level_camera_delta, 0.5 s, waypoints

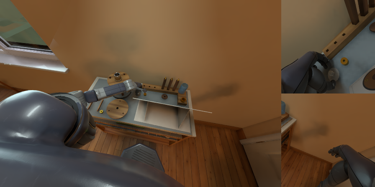R 666 425 34, 0 100 0, 39 0 92, 96, tips 15 -12 123, 21 106 124, 4 106 125, -13 107 122, -28 104 102. L -21 676 489, 0 100 0, -36 0 -93, 42, tips 15 -18 124, 24 -75 125, 6 -75 126, -10 -40 66, -21 -39 59. Base. Head 23 55. Camera 726, 0 82 57, 100 0 0

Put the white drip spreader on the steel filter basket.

R500500500 L499510501500500500484t500492500i500508500m500509499r500499498l501500499 B500500500
